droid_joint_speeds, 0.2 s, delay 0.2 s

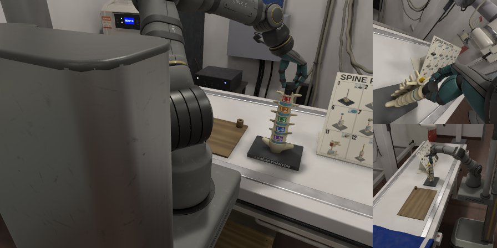R joints -54 40 -81 103 24 40 29, 516 -131 266, 1 0 -100, 55 -84 0, 23, tips 9 23 104, 22 56 105, 7 59 105. Torso joints 569. Base. Camera -280 -195 515, 78 41 -47, 47 -88 1

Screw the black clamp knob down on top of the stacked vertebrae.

[0.14, 0.76, -0.17, -0.48, 0.10, 0.84, 1.21, 0.91, 0.000, 0.000, 0.000, 0.000, 0.000, 0.000, 0.000, 0.000, 0.000, 0.000, 0.000, 0.000, 0.00]
